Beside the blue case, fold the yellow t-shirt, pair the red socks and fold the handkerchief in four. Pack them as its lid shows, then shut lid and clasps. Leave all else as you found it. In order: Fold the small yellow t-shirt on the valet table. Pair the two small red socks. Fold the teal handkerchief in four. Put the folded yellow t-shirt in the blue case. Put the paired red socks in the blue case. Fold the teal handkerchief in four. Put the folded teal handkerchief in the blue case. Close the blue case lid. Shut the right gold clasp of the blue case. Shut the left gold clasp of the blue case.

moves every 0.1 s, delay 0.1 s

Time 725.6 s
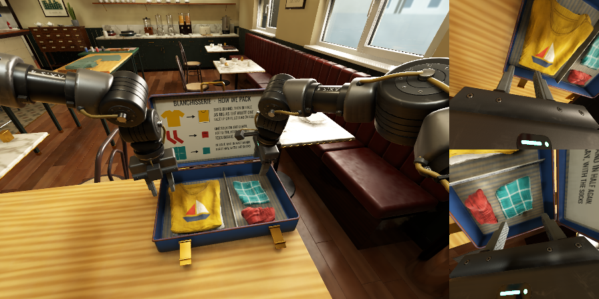C536 R531610385496597524485476596070e573528323 L456606350505600500595495529040e403515321 E504536

R500488500e499485501 L500488500e500485502
hold
hold
hold
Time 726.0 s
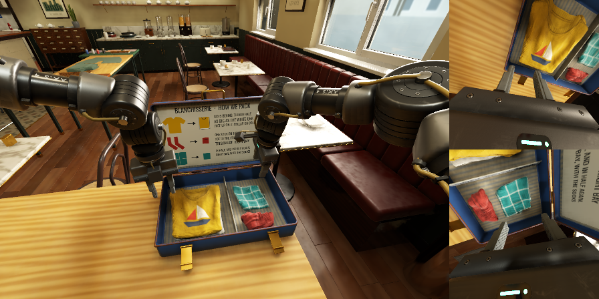C536 R531612384496597524485476596070e573528323 L456608350505600500595495529040e403515322 E504536

hold
hold
B496500500
B485500500
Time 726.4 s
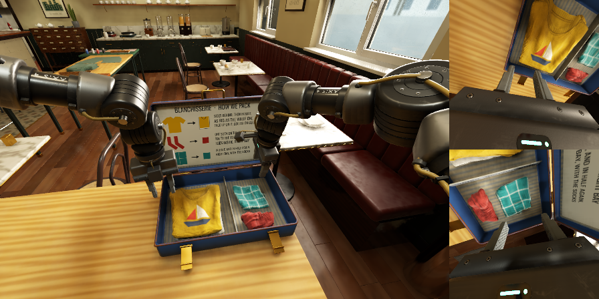C536 R531612384496597524485476596070e573528323 L456608350505600500595495529040e403515322 E504536

B470500500
R500497496 B459500500
B459500500
B469500500
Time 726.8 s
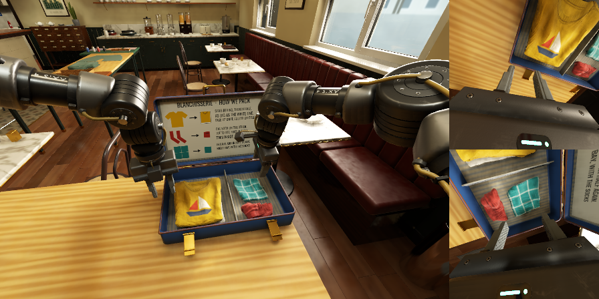C536 R531612384496597523485476596070e574528324 L456608350505600499595495529040e403515323 E504536

hold
hold
hold
hold
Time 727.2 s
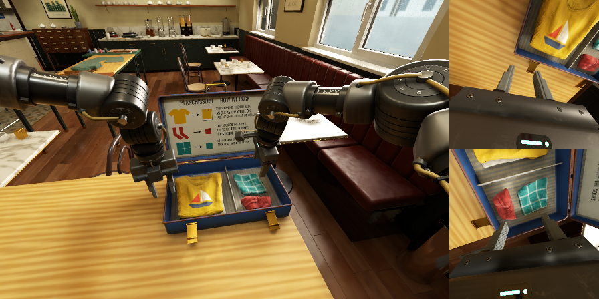C536 R531612384496597524485476596070e574528322 L456608350505600500595495529040e403515321 E504536

hold
hold
hold
hold
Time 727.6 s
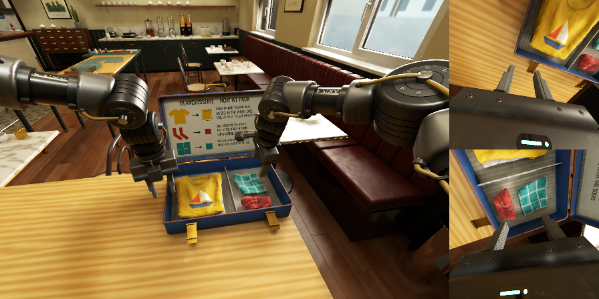C536 R531611385496597524485476596070e574528324 L456607351505600500595495529040e403515323 E504536

hold
hold
R500498497500500500497 L500497498501501500500
R502499493501500500500 L502490502505504502500
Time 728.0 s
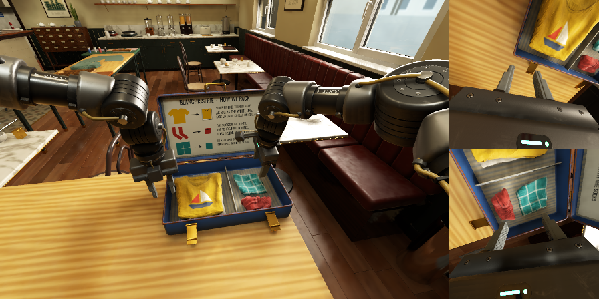C536 R531612384496597524485476596070e573528323 L456608350505600500595495529040e403515322 E504536

R504501490503500501495 L504484507509507503500
R505501488503500502500 L505479509511510504500
R505500487503500502496 L505478509512510504500
R504500486503499501500 L505478510512510504500
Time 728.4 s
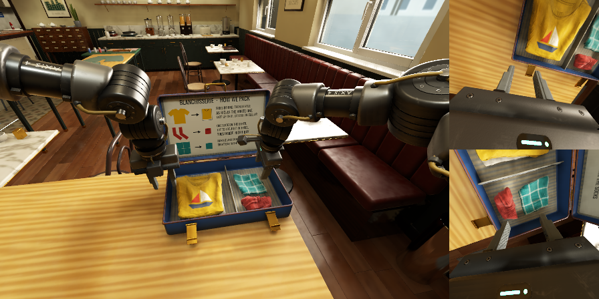C536 R533612380494596527485473595058e579527322 L458601353502599512598496518040e404510320 E504536

R503501487503499501497 L504479511511510504500
R503501488503500501500 L504480512511510504500
R504502488503500502496 L505480512511510505500
R505502487503500502500 L506480512510510505500
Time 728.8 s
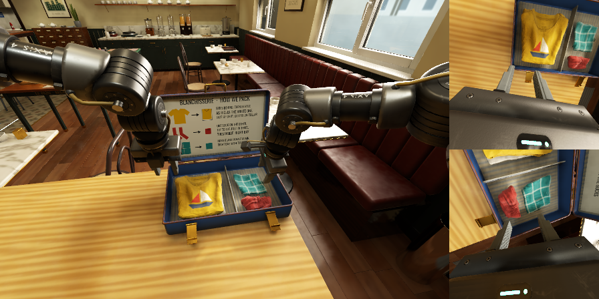C536 R534612375493595531485468594051e586527321 L460593358499596528600500503040e407504317 E504536

R505502487503500501496 L506480512510510505497e509486493
R504502488503499501500 L506481513510510505500e509486492
R503502488503499501497 L505482513510510505500
R504503488502500501500 L505482514510510505500
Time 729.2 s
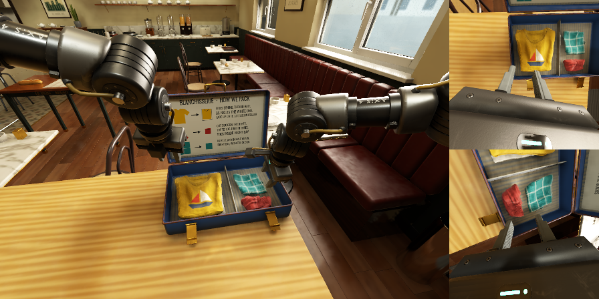C536 R536613370491593536485463592044e592527319 L462584363497591542599508490037e411498314 E504536

R504503488502500502496 L506482515509510505500
R503503488503500502500 L506483514509510505500
R503503488503500501497 L506484514509510505500
R503503489503499501500 L506485514508509506500
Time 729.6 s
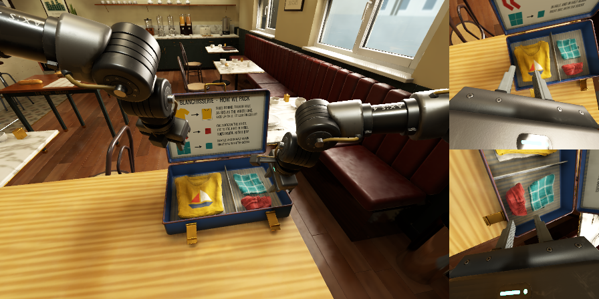C536 R537615364489591540486459590037e598528317 L465576370498584555595518475037e413495312 E504536

R504504489502499501497 L505485515508509506500
R504504489502500501500 L506485515508510506500
R504504489503500501496 L507486516508510506500
R503503489503500501500 L506487516507509506500
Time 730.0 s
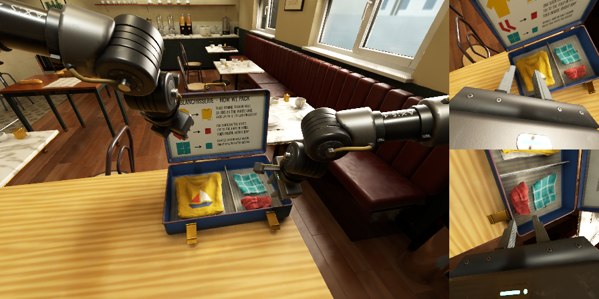C536 R539616360487590543486456589030e601528316 L467571375499578563590528466037e415493311 E504536

R503503489502499501497 L506488515506509506500
R503504490502499501500 L506488516506509507500
R503505490503500502497 L507489516507509507497e507497499
R503505490503500502500 L508489517507509507500e506497500
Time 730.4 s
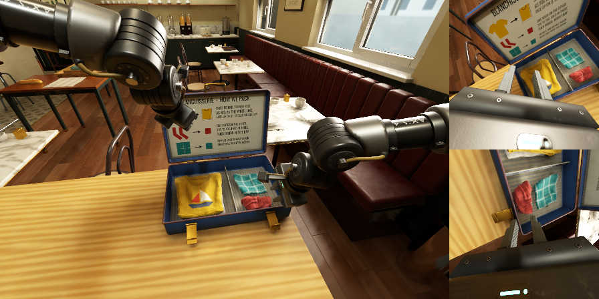C536 R540617356485588546486452587024e605530315 L470566382501572570582540458037e417493311 E504536

R503505489502499501497 L507489517506509507500e505499501
R503505490502499501500 L506489518506509507500
R503506490503500501497 L506490519506509507500
R503506490503500501500 L507490520507509507500
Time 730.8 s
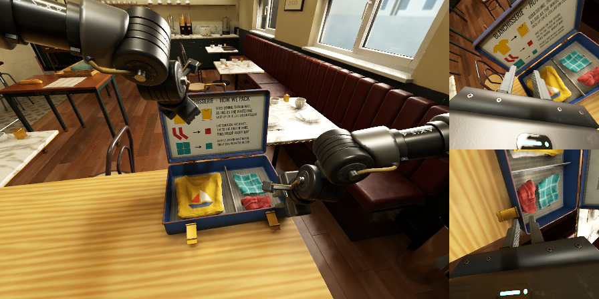C536 R541620352483585549486449585018e608532314 L473561389503565576571552452034e420492312 E504536

R503507490502500501500 L508490520507509508500
R503508490502499501500 L508490521506509508500
R503508490503499501495 L508490522506509507500
R503508491503500501500 L507490522506509507500
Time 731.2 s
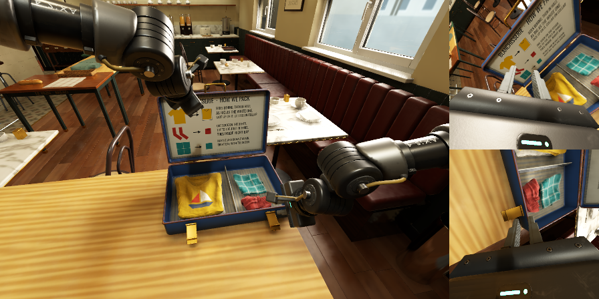C536 R543623348482583552487445583013e610535314 L476557398506559581558564449034e422494313 E504536

R502508491502500501497 L507491522507509508500
R502509491502499501500 L507491523507509508500
R503509490502499501500e506509498 L508492524506509508497e501512510
R503509491502500502500e505509499 L508492524506508508500e502512510
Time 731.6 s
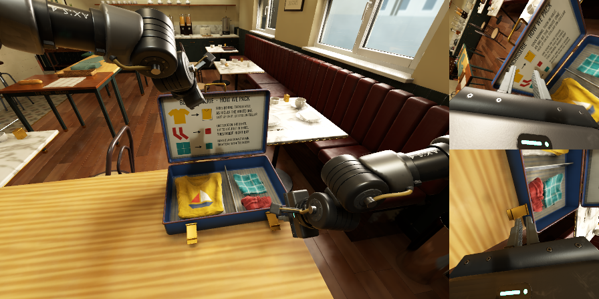C536 R544626344480581555487442580010e612539314 L479554408511552585543574449034e423496315 E504536

R503509491503500501500 L508493525506508508500e505511509
R502510492503499501500 L508493525506509509500e505512509
R502511491502499501497 L508493525506509509500e503515511
R503511491502499501500 L508494526506508509500
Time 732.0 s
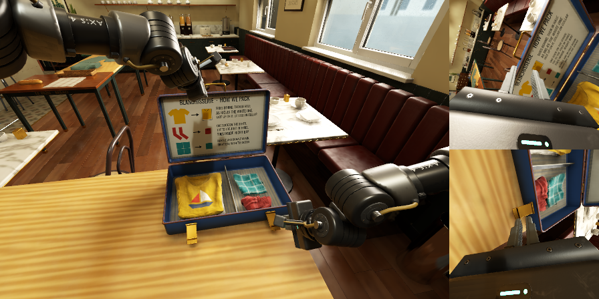C536 R545630340478579558487439578010e614544313 L482551418515547587527583451031e425501319 E504536

R503511491502499501491 L508495527506508509500
R502511492502499501500 L508496526506508509500e510514510
R502510492502500501500 L508495524505507508500e508517510
R501506495502500501500 L505498516503505505500
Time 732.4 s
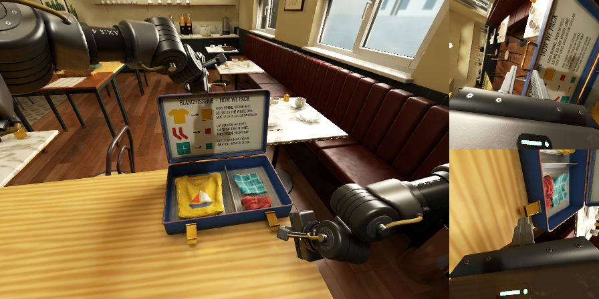C536 R546635337477577560488437576000e618552311 L486549429519542589511589456031e429507323 E504536

hold
hold
hold
L499499499
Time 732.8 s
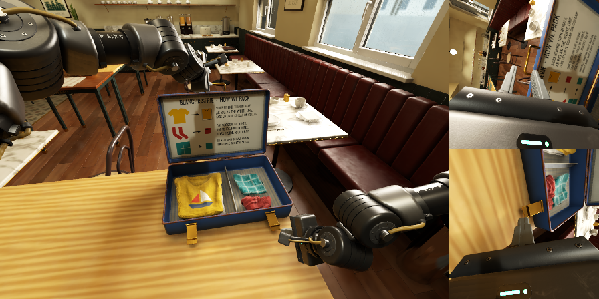C536 R546636336476576561488435575000e620555310 L487548432521541589507590457031e430510325 E504536

hold
L500500501
hold
L501500500
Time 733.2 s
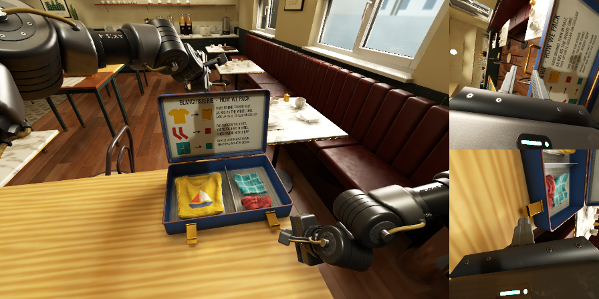C536 R546636336476576561488435575000e620555310 L487548432521541589507590457031e430509325 E504536

hold
hold
hold
L501503503501500500497
L502505506
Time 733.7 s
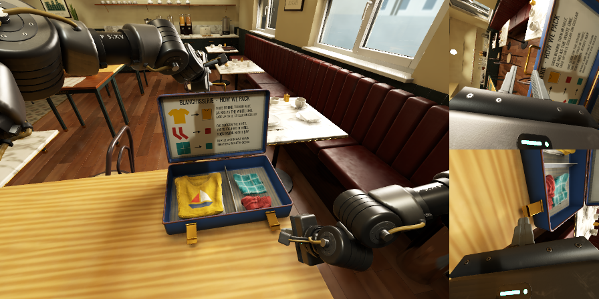C536 R546636336476576561488435575000e620555310 L487549433521541589507590457028e431510326 E504536

L503508509502500500500
L503508511502499501496
L504509512502499501500
L505509512502500500500
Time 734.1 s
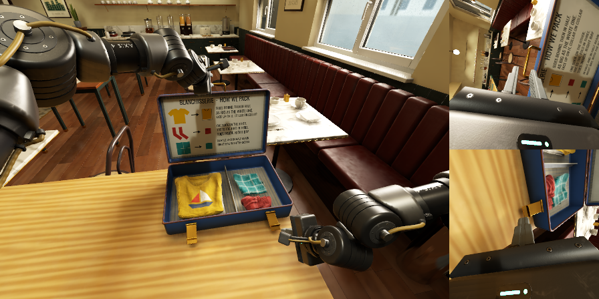C536 R546636336476576561488435575000e620555310 L488551436520539590506591459024e433513327 E504536

L504510512503500500500e505516507
L503509512503500500496e504518508
L503508510e504516506
L503506507501500500500
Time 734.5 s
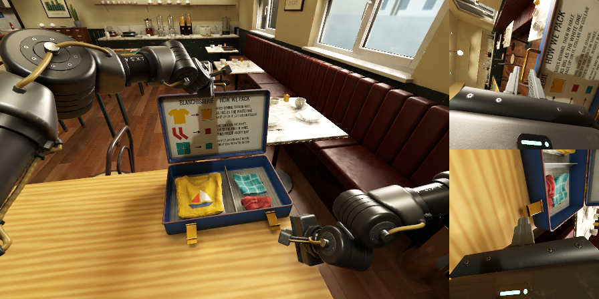C536 R546636336476576561488435575000e620555310 L490556441520536591506592462020e436519330 E504536

L502502504
hold
hold
hold
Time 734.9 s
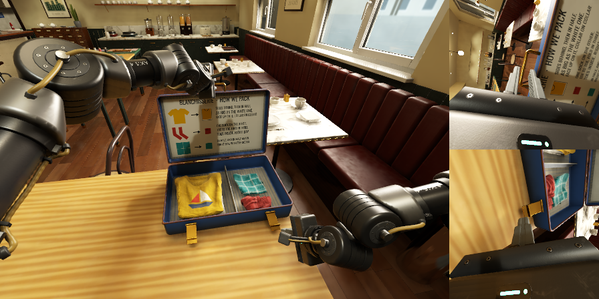C536 R546636336476576561488435575000e620555310 L491557443520535591506593463020e437522331 E504536

L501501503
L503501506
L503502509
L502503509
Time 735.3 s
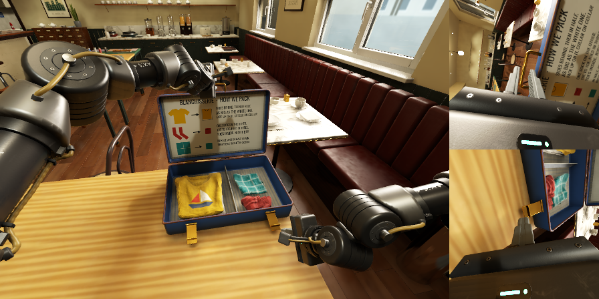C536 R546636336476576561488435575000e620555310 L491557445520535591506593463020e439523332 E504536

L502504508501500501500
L501502507
L501502505
hold
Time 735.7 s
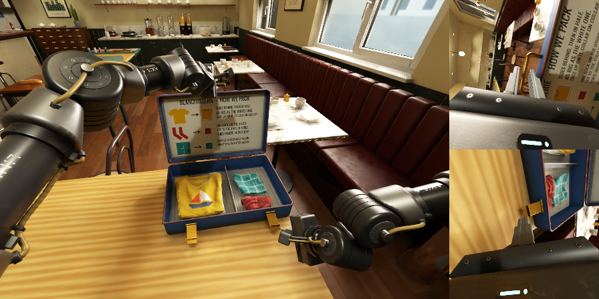C536 R546636336476576561488435575000e620555310 L492558448520535592505593464020e443527332 E504536

hold
L500499500
L500499500500500499494
L500500500
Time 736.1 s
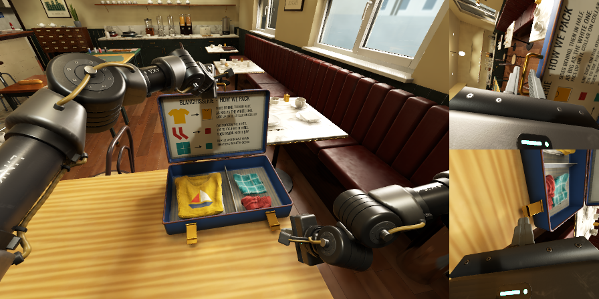C536 R546636336476576561488435575000e620555310 L492558449520535592505593464020e444527333 E504536

hold
hold
L500500500500500500495
hold
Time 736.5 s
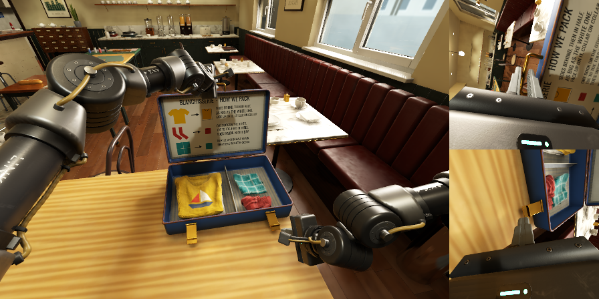C536 R546636336476576561488435575000e620555310 L492559449520535592506593464008e444528333 E504536

L500499500500500500497
hold
L500499500500500500500
hold
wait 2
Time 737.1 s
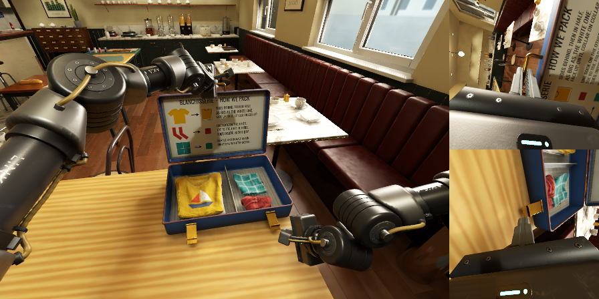C536 R546636336476576561488435575000e620555310 L492559448520535591505593463008e444527333 E504536

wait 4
L501497495500500499500
L502496490499500499500
L503496487
L503496485499500499500
L504496483
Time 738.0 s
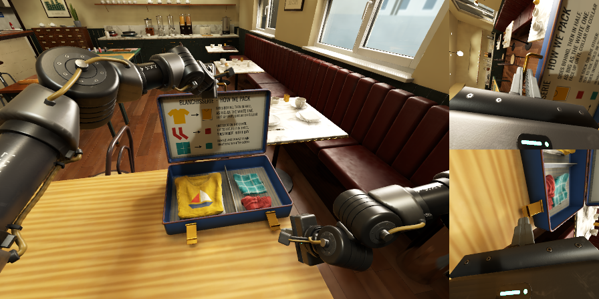C536 R546636336476576561488435575000e620555310 L493558445520536591505592462008e442525332 E504536

L504495482499500498500
L504496481498500498500
L504496479
L504497477499501499500
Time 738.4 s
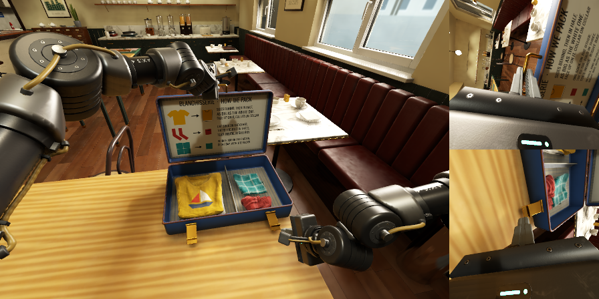C536 R546636336476576561488436575000e620555310 L494557438519538591506592460008e438520330 E504536

L504497477498501499500
L504498476
L504499476498500498500
L505499476
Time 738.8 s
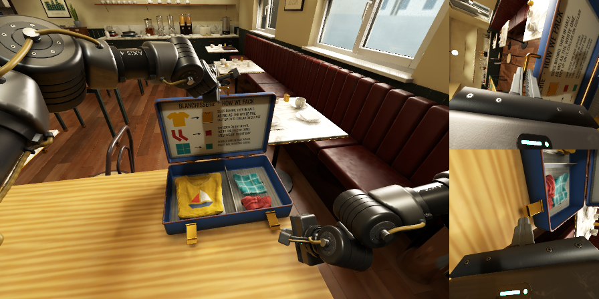C536 R546636336476576561488435575000e620555310 L495557429520540589506591458008e434515328 E504536

L504500476498501498500
L504501476
L504501477498500499500
L504502477
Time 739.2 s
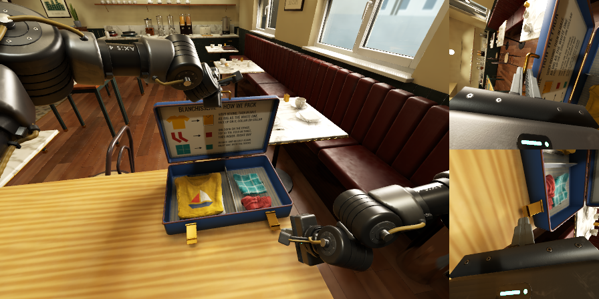C536 R546636336476576561488436575000e620555310 L497558419520542588507589456008e431512326 E504536

L504502478499500499500
L504503479499501498500
L503503481498501498500
L503503483
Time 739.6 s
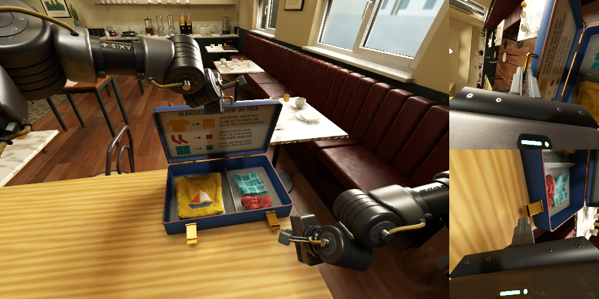C536 R546636336476576561488436575000e620555310 L498559411520544588507589454008e430509325 E504536

L502503485499500499500
L502503486499500499500
L502502488
L501501493
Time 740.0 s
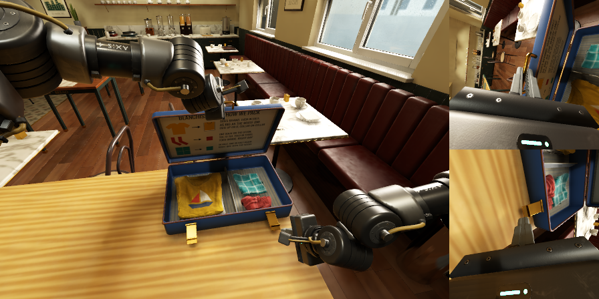C536 R546636336476576561488435575000e620555310 L499561405521545587508588452008e429508324 E504536

hold
hold
L501502494499500499500
L502505488498501499500
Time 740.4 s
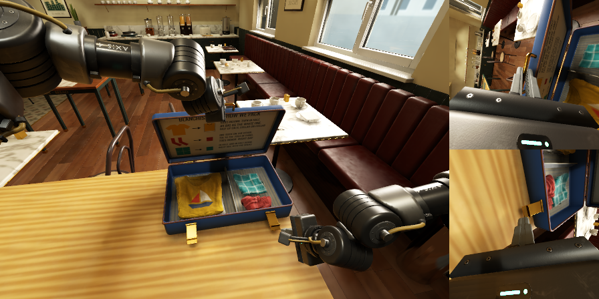C536 R546636336476576561488435575000e620555310 L499562403521546587508587452008e429508324 E504536

L502507485498501499500
L502507486
L502507485498500499500
L502508484e504496498
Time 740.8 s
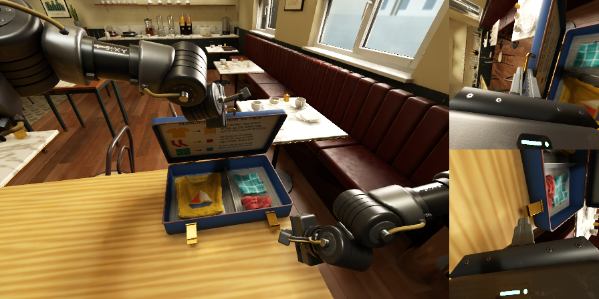C536 R546636336476576561488435575000e620555310 L500564398521547586508587451008e429508324 E504536

L502509483498500499500
L503510482498500499500
L503512480498500499500
L503512480498500499500
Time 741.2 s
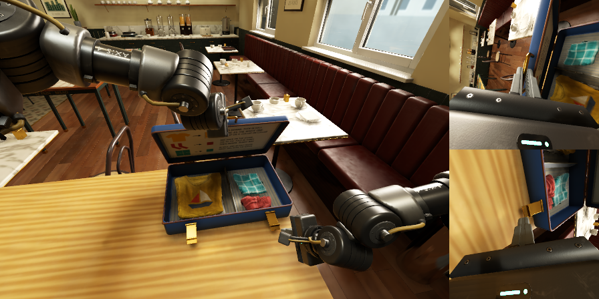C536 R546636336476576561488435575000e620555310 L501568390522549585508585449008e431506323 E504536

L503514480497500500500
L503514480497500499500
R499499500 L503516479
L503517479498500500500
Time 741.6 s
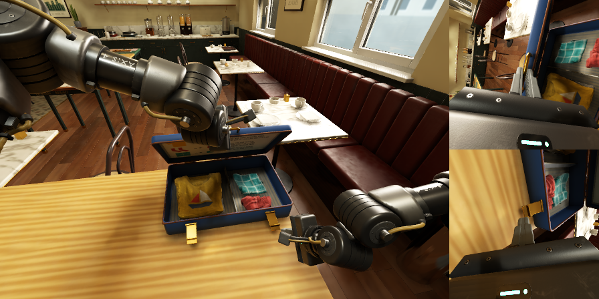C536 R546636336476576561488435575000e620555310 L503574382522551583509584446008e434506324 E504536

L503518479497500500500
L503519479497500499500
L503521480497500499500
L503521481497500500500
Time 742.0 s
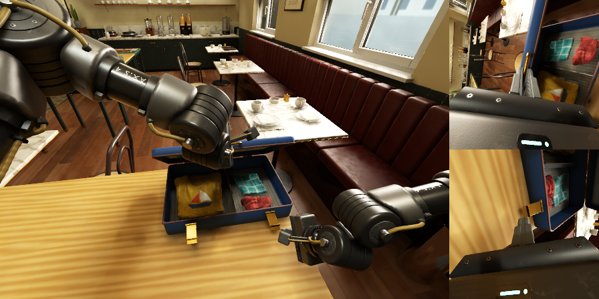C536 R546636336476576561488435575000e619555310 L504581373522554581509582444008e439508324 E504536

L502522481497500500500
R500500500 L502523482e518506502
L502523483498500500500e518507502
L502523484497500500500e518507501
